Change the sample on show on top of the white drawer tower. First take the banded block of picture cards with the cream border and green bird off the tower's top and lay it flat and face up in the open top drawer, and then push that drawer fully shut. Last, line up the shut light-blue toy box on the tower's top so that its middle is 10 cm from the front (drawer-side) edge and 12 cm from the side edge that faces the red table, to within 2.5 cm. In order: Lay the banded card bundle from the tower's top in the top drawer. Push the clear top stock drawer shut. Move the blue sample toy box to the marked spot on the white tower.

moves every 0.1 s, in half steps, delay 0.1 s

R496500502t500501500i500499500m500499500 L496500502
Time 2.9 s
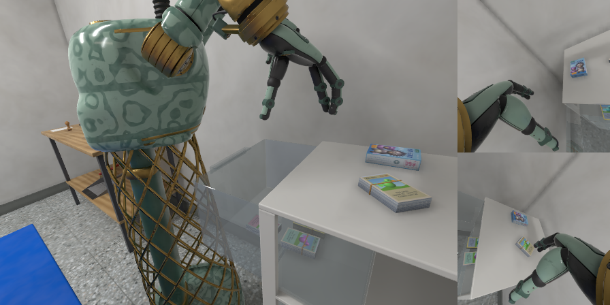C521 R523515330500600500599500512081t513490603i518589604m503590605e508447371 L537495409500600500401500488081t513510603i518411604m503411605e495445460

R518510502
R550528505t500512503i500492502m500495500
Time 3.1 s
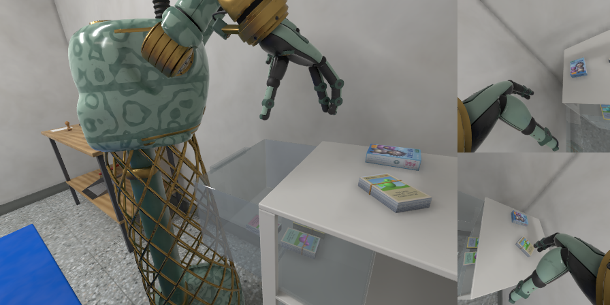C521 R524516330500600500599500512081t513491603i518588605m503589605e508447371 L537495409500600500401500488081t513510603i518411604m503411605e495445460

R569540505t500503501i500497501m500496500
R573542506m500497500
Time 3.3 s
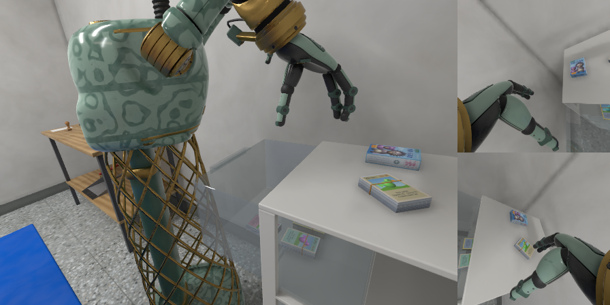C521 R532520330499600500599501512076t513496605i518584606m503586605e512451371 L537495409500600500401500488081t513510603i518411604m503411605e495445460

R575542507
R573542506499498497500
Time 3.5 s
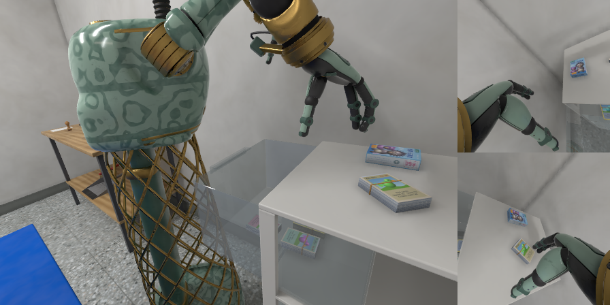C521 R540525331499600500599501512078t513494605i518585606m503585605e515455372 L537495409500600500401500488081t513510603i518411604m503411605e495445460

R572542505
R573542506
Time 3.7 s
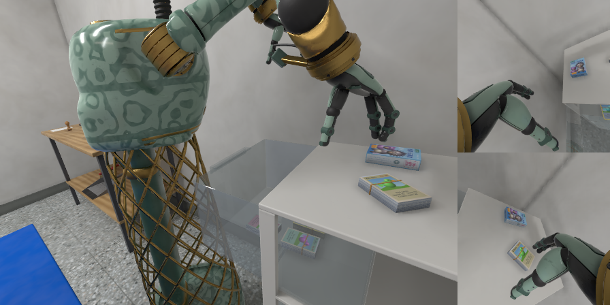C521 R549530331499600501599501513078t513494605i518585606m503585605e517459371 L537495409500600500401500488081t513510603i518411604m503411605e495445460

R573542506
R573542506
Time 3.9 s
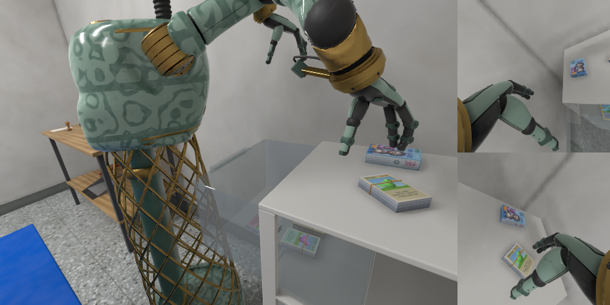C521 R557534331499600501599501513078t513494605i518585606m503585605e520464370 L537495409500600500401500488081t513510603i518411604m503411605e495445460

R554530505
R524512504
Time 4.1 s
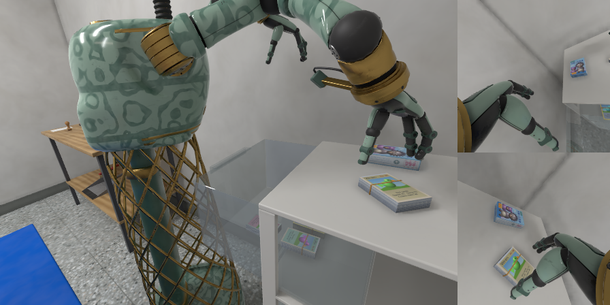C521 R564538332499600501599501513078t513494605i518585606m503585605e521468369 L537495409500600500401500488081t513510603i518411604m503411605e495445460

hold
hold
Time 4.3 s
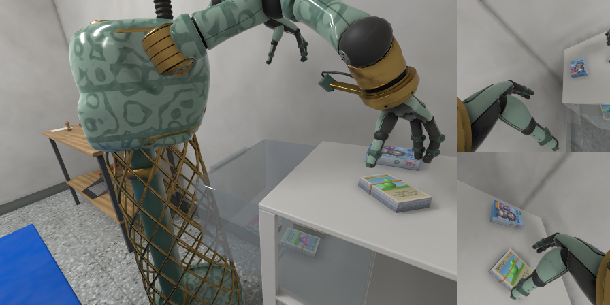C521 R565539332500600500599500513078t513494605i518585606m503585605e521468369 L537495409500600500401500488081t513510603i518411604m503411605e495445460

hold
hold
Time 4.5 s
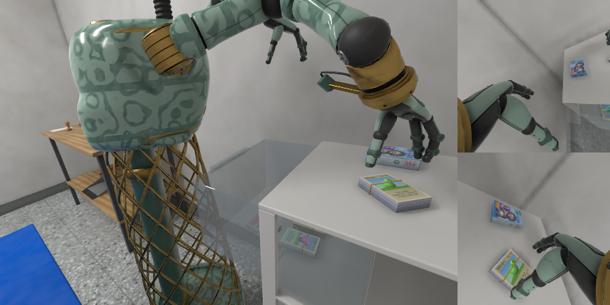C521 R564538332500600500599500513078t513494605i518585606m503585605e521468369 L537495409500600500401500488081t513510603i518411604m503411605e495445460

hold
R496500502
